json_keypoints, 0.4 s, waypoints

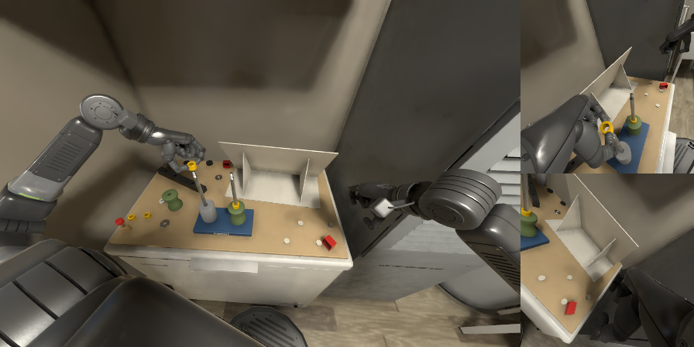R 416 -107 1074, 0 0 -100, 84 55 0, 26, tips 16 18 107, 17 75 108, 6 43 74, -10 40 66, -21 39 60. L 328 358 1146, -12 -34 -93, -94 34 0, 9, tips 18 -30 107, 18 -63 108, 6 -45 63, -10 -43 56, -22 -42 50. Base. Head 23 44. Camera 66 34 1482, 66 29 -70, 40 -92 0
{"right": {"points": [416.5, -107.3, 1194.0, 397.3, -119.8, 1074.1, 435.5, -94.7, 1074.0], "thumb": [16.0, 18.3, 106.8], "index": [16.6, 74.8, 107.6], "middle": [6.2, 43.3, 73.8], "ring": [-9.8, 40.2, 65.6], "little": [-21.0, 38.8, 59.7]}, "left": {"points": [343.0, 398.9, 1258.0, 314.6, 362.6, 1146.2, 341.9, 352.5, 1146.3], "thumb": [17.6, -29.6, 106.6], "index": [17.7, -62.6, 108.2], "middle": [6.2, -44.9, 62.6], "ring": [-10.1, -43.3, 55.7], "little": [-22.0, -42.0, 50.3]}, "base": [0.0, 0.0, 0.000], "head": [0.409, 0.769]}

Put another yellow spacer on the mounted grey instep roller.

{"right": {"points": [417.4, -107.4, 1193.8, 397.9, -119.8, 1073.8, 436.4, -94.5, 1073.8], "thumb": [15.9, 18.3, 106.8], "index": [16.8, 75.1, 108.6], "middle": [6.2, 43.8, 73.6], "ring": [-9.9, 40.2, 65.3], "little": [-21.2, 39.3, 59.5]}, "left": {"points": [336.6, 395.3, 1253.7, 313.4, 357.7, 1141.7, 332.2, 350.8, 1141.9], "thumb": [18.3, -37.9, 102.3], "index": [20.1, -52.3, 102.8], "middle": [6.2, -44.9, 62.5], "ring": [-10.3, -43.6, 55.5], "little": [-21.6, -42.0, 50.3]}, "base": [-0.3, 0.0, 0.000]}
